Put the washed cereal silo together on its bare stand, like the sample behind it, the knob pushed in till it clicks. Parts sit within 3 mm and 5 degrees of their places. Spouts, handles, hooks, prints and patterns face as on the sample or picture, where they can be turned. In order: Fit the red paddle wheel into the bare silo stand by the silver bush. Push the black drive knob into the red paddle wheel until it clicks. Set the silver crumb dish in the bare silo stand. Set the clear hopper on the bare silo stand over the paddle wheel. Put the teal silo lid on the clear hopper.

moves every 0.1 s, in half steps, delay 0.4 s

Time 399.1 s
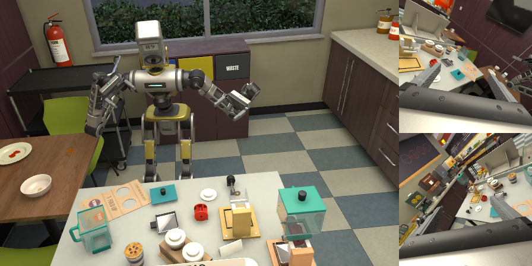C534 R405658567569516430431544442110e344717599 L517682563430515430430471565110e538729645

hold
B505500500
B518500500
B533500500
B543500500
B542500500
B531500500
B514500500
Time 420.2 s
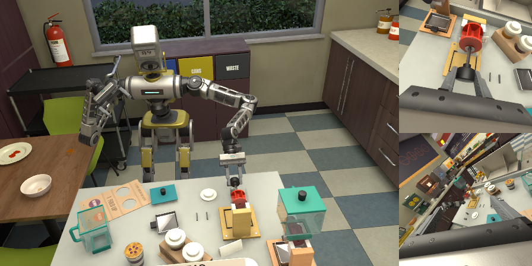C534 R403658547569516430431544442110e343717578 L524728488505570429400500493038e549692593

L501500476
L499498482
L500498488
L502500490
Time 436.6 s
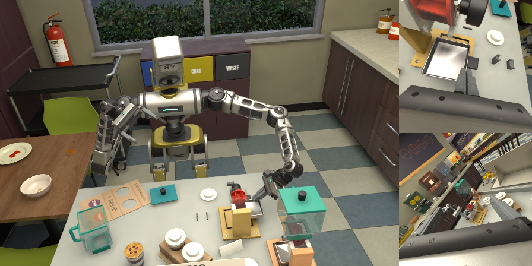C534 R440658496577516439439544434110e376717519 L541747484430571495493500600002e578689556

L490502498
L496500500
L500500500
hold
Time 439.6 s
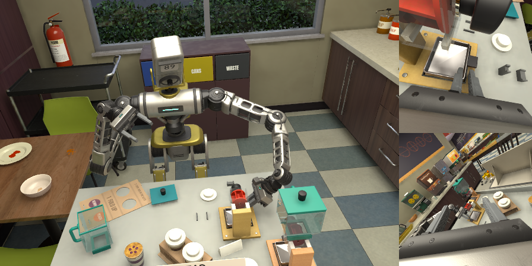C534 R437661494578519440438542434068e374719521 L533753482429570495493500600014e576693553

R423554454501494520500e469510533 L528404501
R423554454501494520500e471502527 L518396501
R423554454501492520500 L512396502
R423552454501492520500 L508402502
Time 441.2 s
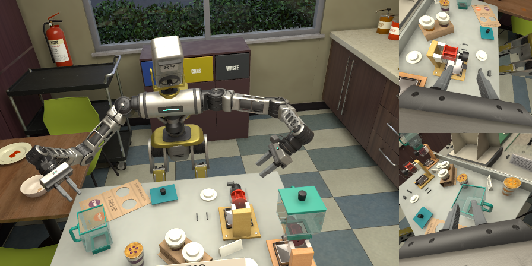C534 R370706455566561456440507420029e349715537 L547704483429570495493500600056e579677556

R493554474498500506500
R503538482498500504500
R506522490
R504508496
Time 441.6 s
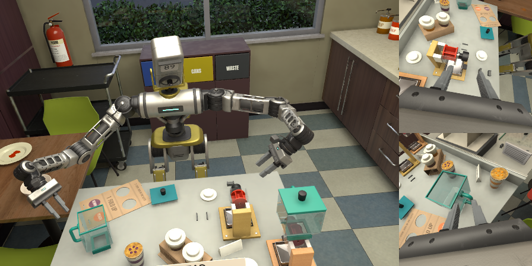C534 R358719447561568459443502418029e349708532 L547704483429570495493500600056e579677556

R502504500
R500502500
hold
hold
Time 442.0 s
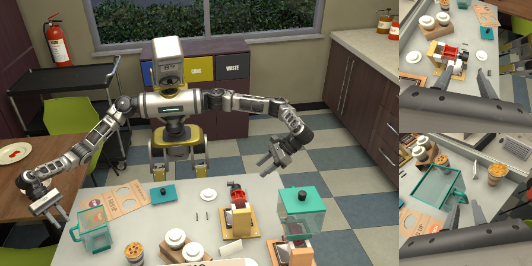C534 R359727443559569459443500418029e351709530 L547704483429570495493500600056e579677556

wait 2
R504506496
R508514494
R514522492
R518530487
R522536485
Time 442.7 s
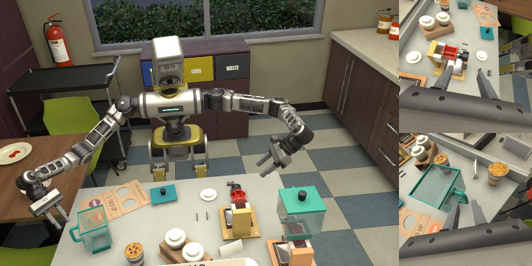C534 R359727443559569459443500418029e351709531 L547704483429570495493500600056e579677556

R524536485e522514489
R520528487
R516522490 L500500500
R510514494
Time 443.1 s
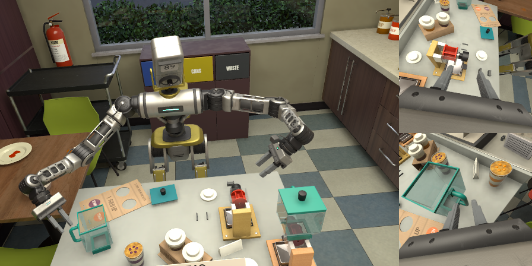C534 R361732441559569459443500418029e353710530 L547704483429570495493500600056e579677556

R506508496
hold
hold
R500500500500500500478
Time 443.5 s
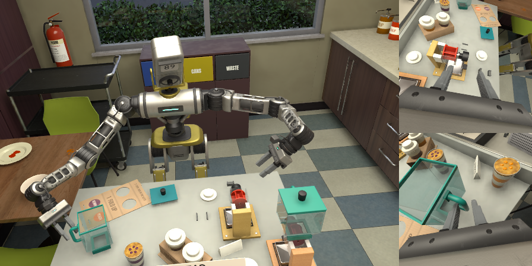C534 R366738438559569459443500418029e356713528 L547704483429570495493500600056e579677556

hold
hold
hold
hold
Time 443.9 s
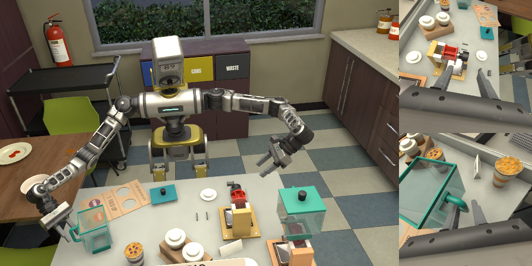C534 R366739438559569459443500418026e357713528 L547704483429570495493500600056e579677556

hold
R500490500
R500478500
R502456498500502500500
R506440498500504498500
R514426496500510498500
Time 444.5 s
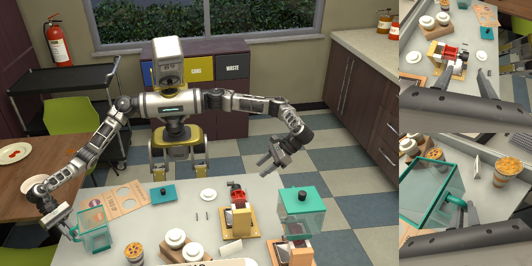C534 R366739438559570459443500418011e357713528 L547704483429570495493500600056e579677556

R524418493500518498500
R536418491500524498500e508502494
R546424489500530498500
R552428484502536498500
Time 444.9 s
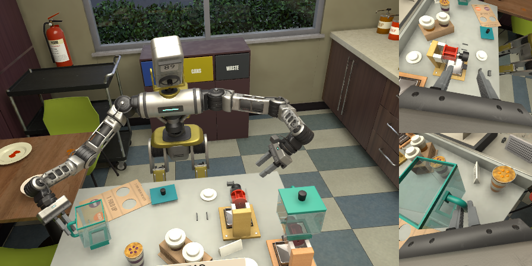C534 R368727437557570457440499420011e355710527 L547704483429570495493500600056e579677556

R552430484500538498500
R552432486500536498500
R552432486500536496500
R552432486500538496500e539480465
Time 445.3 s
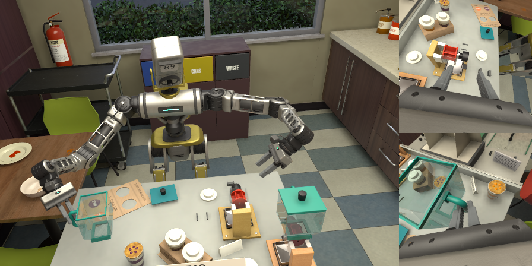C534 R376712435547570447426499433011e357711526 L547704483429570495493500600056e579677556

R552434488500536496500e545474461
R548438488500534498500e537466465
R540444491500530498500e521456471
R530458493498522498500e509462482
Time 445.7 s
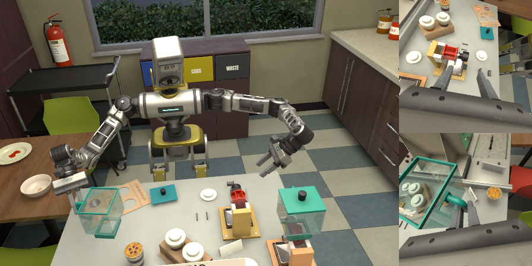C534 R387697431530570435410499457011e361708521 L547704483429570495493500600056e579677556

R518474495498514498500e504476490
R508488498e502488494
Re500496498
R500498502
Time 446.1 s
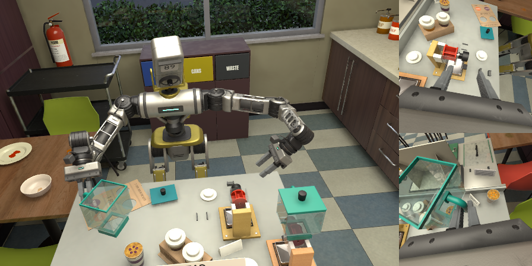C534 R396684429513570430402500481011e369700513 L547704483429570495493500600056e579677556

hold
hold
B499500497
R500498500 B498500490
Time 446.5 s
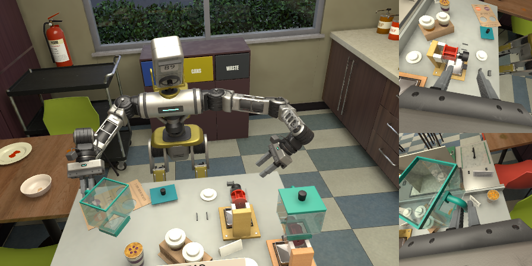C534 R398682429511570429401500485011e370697512 L547704483429570495493500600056e579677556

B497500483
B496500476
R498498502500502498500 L498500500 B494500469
R498498502 B493500462
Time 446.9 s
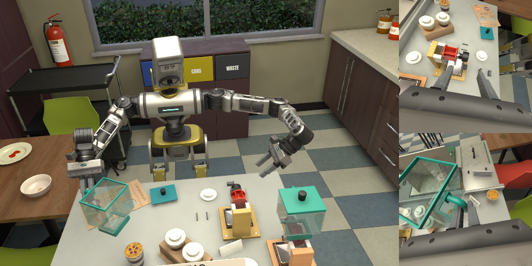C534 R397682429510570429401500486011e369697512 L546704482429570496494500600056e579677556

L498498500 B492500456
B492501451
B491501445
R500498502 L500500500 B489501440
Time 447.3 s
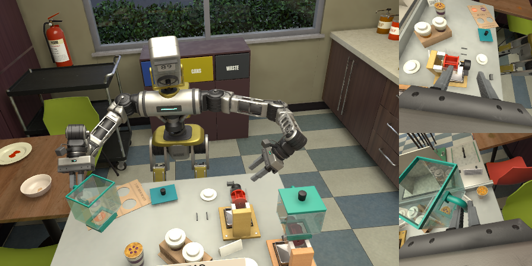C534 R381682438503570428400500496011e361697524 L534704476429570503504500600056e575677546

R498498502 B488500435
B488500431
B488501427
R500498500 B487501424
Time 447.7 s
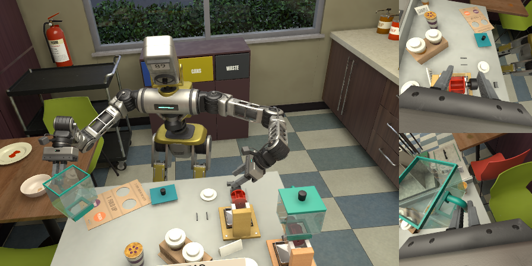C534 R360682453493570429401500510011e354697538 L517704469430570513518500598056e568677535

L500500500 B486501422
B486501420
B486501418
L500500500 B486501417
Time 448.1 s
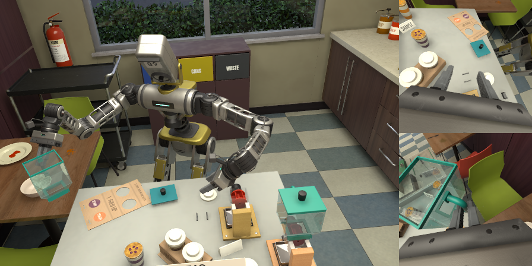C534 R332683483478570432405500532011e345697566 L489704464435570528539500592056e553677517

R500498502 B486501417
B485501417
B485501419
B486501420
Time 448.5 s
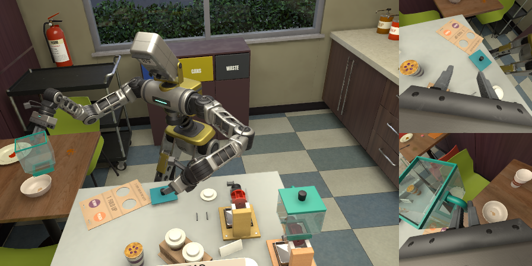C534 R309682522461570440416500554011e342697599 L456704465443570543560500580056e532677501

B487501422
B487501425
B488501429
R502498498 B488501433
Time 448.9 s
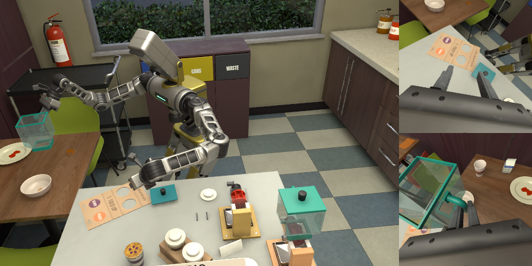C534 R296682568447570451432500573011e347697634 L424704476456570556578500562056e507677491

B489501437
L502500500 B490501441
B491501447
B492500453
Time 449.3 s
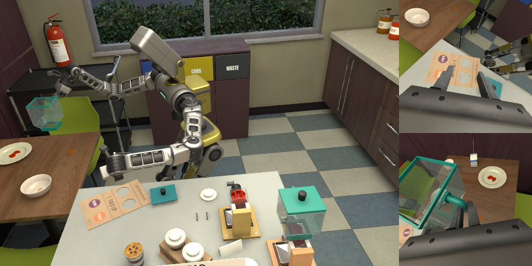C534 R295682610438570464451500587011e360697663 L399704491470570564590500543056e482677487

L502500498 B493500459
R500498498 B494500465
B495500471
B496500478
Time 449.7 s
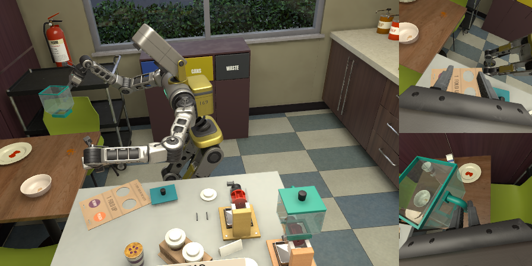C534 R300683641433570476466500594011e374697683 L382704506481570568596500526056e463677488

R500498498 B497500485
L502500498 B499500492
B498500498
B492500502
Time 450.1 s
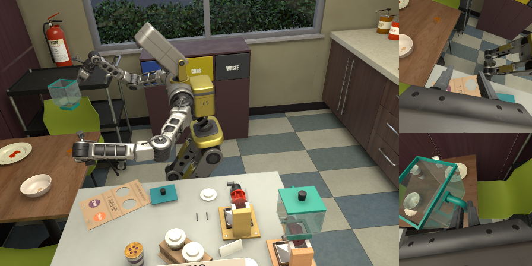C534 R306682660430570483477500597011e386697696 L373704517489570570599500516056e449677491

B483500505
B474500506
B465500507
B458500509
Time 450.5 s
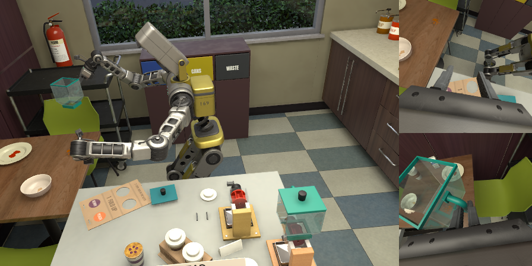C534 R307683662430570484478500598011e388697697 L373704518490570570599500514056e448677491

B451499511
B445499512
B440499513
B436499514
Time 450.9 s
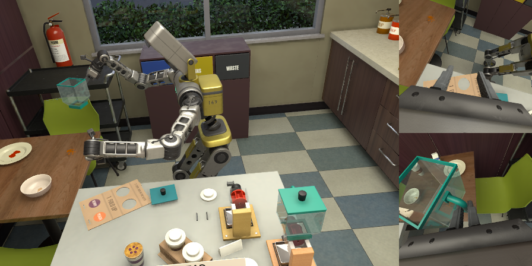C534 R319683661431570483476500597011e397697697 L387704518489570570599500516056e461677492

B434499515
B432499516
B431499516
B432499515
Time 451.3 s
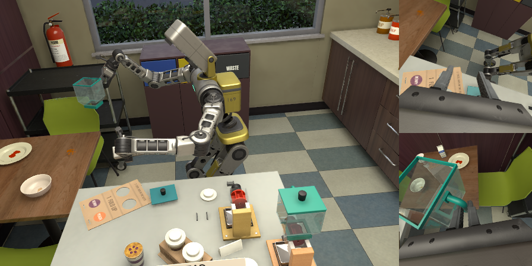C534 R342683658431570480473500596011e418697698 L416704519486570570598500520056e489677496

B434499514
B437499514
B441500514
B446500512
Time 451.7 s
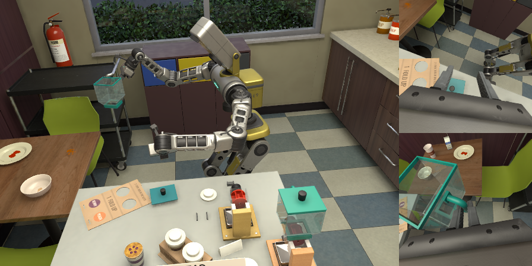C534 R371682657432570477468500595011e444697699 L451704521482570569597500525056e525677501

B452499511
B459499509
B466500507
B475500506
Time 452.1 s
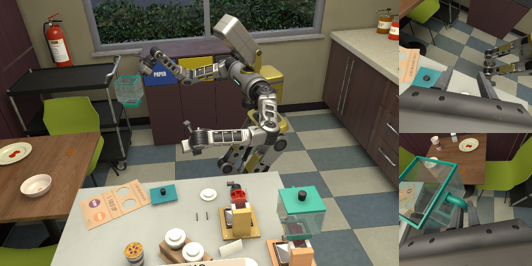C534 R397682656433570474464500593011e468697702 L482704524479570568596500529056e558677508

B484500504
B492500502
R498500498 B498500503
B501500510
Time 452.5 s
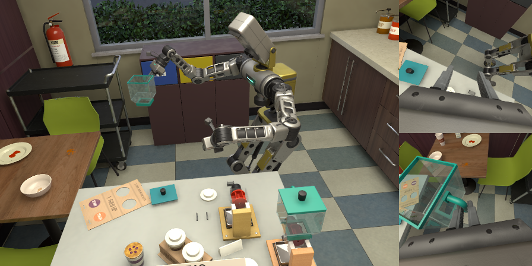C534 R413682657434570472462500592011e484697705 L502704527477570567595500531056e579677513

B501500520
L502500498 B500500529
R502496498 B499500538
B499500546
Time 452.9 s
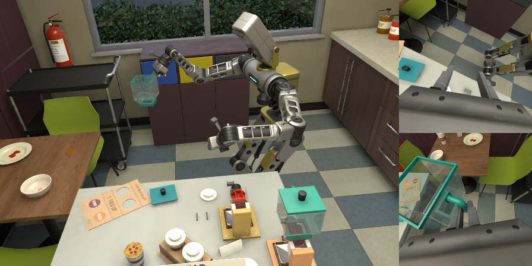C534 R415682655434570471460500592011e487697704 L506704526476570567594500533056e586677514

R502498498 L502500498 B499500554
R502498498 B500500560
R502498498498498502500 L502500500 B500500566
R500498498 B500500571
